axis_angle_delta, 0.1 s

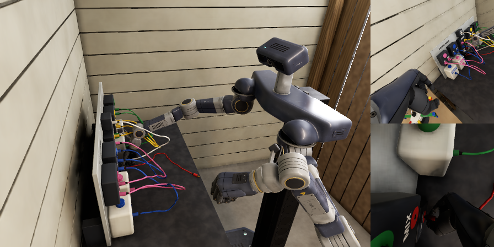R 699 -336 53, 56 55 -62, -15 -67 -73, 2, tips 13 35 124, 16 59 125, 7 45 63, -10 42 56, -22 42 51. L 404 344 442, 12 -25 -96, -88 43 -22, 12, tips 15 -28 124, 16 -66 125, 6 -44 75, -10 -40 66, -21 -39 59. Base. Camera 659 848 1014, -23 -83 -51, -97 25 2

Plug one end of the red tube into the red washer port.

right position: 0.7 0.1 -0.1; rotation: 0.20 -0.92 -0.34 0.3; gripper: 0.0; thumb: 1.0 2.8 -1.2; index: 0.6 -2.8 -1.3; middle: 0.0 0.0 0.0; ring: 0.0 0.0 0.0; little: 0.1 0.0 0.0
left position: 0.2 0.0 -0.1; rotation: 0.69 0.72 -0.10 0.1; gripper: 1.2; thumb: 0.0 0.0 0.0; index: 0.0 0.0 0.0; middle: 0.0 0.0 0.0; ring: 0.0 0.0 -0.1; little: 0.1 0.0 -0.1
base: 0.0 0.0 0.0
